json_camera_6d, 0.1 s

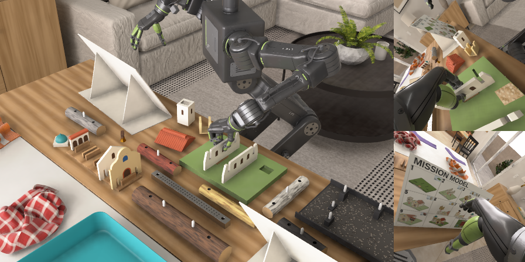R -188 -341 1848, -1 82 58, -96 15 -23, 96, tips 15 -12 123, 21 106 124, 4 106 125, -13 107 122, -28 104 102. L 85 51 1586, -5 82 57, 72 43 -55, 3, tips 15 -35 124, 24 -53 126, 7 -53 125, -10 -43 55, -22 -41 51. Base. Camera 1789, 0 -82 -57
{"right": {"position": [-0.188, -0.341, 1.848], "rotation": [0.278, 0.558, -0.782, -0.961, 0.155, -0.231], "gripper": 0.096, "thumb": [0.015, -0.012, 0.123], "index": [0.021, 0.106, 0.124], "middle": [0.004, 0.106, 0.125], "ring": [-0.013, 0.107, 0.122], "little": [-0.028, 0.104, 0.102]}, "left": {"position": [0.085, 0.051, 1.586], "rotation": [0.697, -0.381, 0.608, 0.715, 0.433, -0.549], "gripper": 0.003, "thumb": [0.015, -0.035, 0.124], "index": [0.024, -0.053, 0.126], "middle": [0.007, -0.053, 0.125], "ring": [-0.010, -0.043, 0.055], "little": [-0.022, -0.041, 0.051]}, "base": [0.000, 0.000, 0.000]}

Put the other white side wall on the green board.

{"right": {"position": [-0.188, -0.341, 1.848], "rotation": [0.278, 0.559, -0.781, -0.961, 0.155, -0.231], "gripper": 0.096, "thumb": [0.015, -0.012, 0.123], "index": [0.021, 0.106, 0.124], "middle": [0.004, 0.106, 0.125], "ring": [-0.013, 0.107, 0.122], "little": [-0.028, 0.104, 0.102]}, "left": {"position": [0.085, 0.053, 1.587], "rotation": [0.697, -0.381, 0.607, 0.715, 0.433, -0.549], "gripper": 0.000, "thumb": [0.017, -0.048, 0.120], "index": [0.022, -0.047, 0.123], "middle": [0.006, -0.045, 0.121], "ring": [-0.011, -0.043, 0.055], "little": [-0.021, -0.040, 0.051]}, "base": [0.000, 0.000, 0.000]}
